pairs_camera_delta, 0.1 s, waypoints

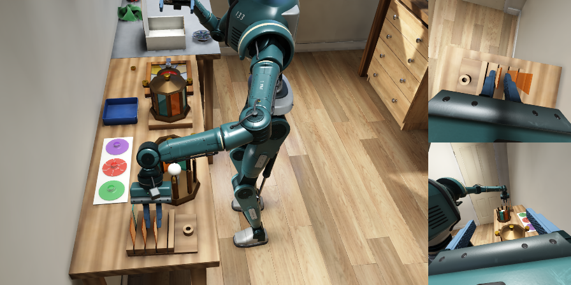R -149 -531 1502, 3 74 -68, -100 -3 -8, 110. L -173 231 1086, 1 95 32, -100 3 -4, 20. Base. Camera 1033, 0 -73 -69

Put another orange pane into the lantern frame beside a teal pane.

R: position x=+0 y=+0 z=+0 | L: position x=+0 y=+5 z=+4 rotation rx=+0.0 ry=-0.6 rz=+0.0 | base forward=+1 left=-1 turn_left=+0.0
